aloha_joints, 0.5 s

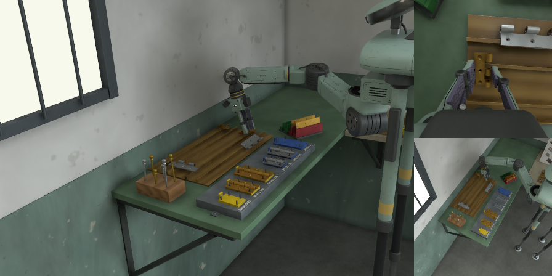R joints 46 102 -95 71 -71 104 22, 770 -111 34, -28 -1 -96, -6 100 1, 34. Torso joints 617. Base. Camera -169 1510 768, 54 -75 -38, -83 -56 -6
[0.799, 1.779, -1.657, 1.242, -1.234, 1.816, 0.387, 0.28, 0.617, 0.000, 0.000, 0.000]

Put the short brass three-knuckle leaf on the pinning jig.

[0.802, 1.825, -1.622, 1.249, -1.204, 1.855, 0.371, 0.20, 0.617, 0.000, 0.000, 0.000]
